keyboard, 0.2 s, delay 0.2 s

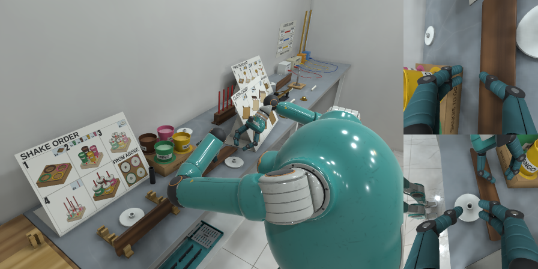R 180 631 1060, -57 75 -34, -69 -21 70, 28, tips 0 -23 145, 12 22 146, -12 22 147. L 19 672 1053, -17 74 65, 63 59 -50, 30, tips 0 24 146, 12 -23 147, -12 -23 147. Base. Camera 722, 0 48 88, 100 0 0

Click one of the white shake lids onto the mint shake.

R> a9 f18 s4 x1 L> d1 f5
